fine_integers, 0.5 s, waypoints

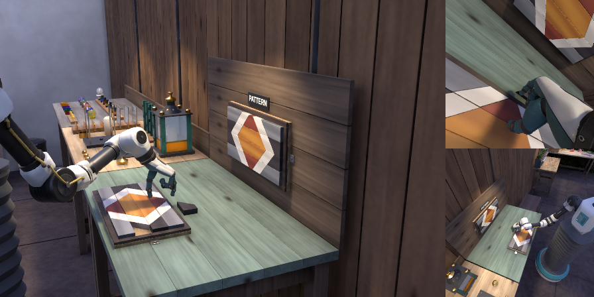R 529 -365 59, -7 7 -100, 70 -70 -9, 43, tips 15 7 124, 15 86 125, 7 44 73, -10 40 64, -21 39 58. Base. Camera -728 -1103 622, 89 36 -27, 37 -93 -1
52929,-36510,5947,-28203,-11708,562,4252,1471,732,12419,1476,8615,12531,666,4352,7285,-976,4033,6366,-2117,3902,5764,0,0,0

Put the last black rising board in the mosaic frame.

54632,-45954,5323,-29391,-11636,-156,4211,1465,796,12423,1476,8631,12532,666,4355,7395,-976,4029,6620,-2132,3933,5905,6,8,-1
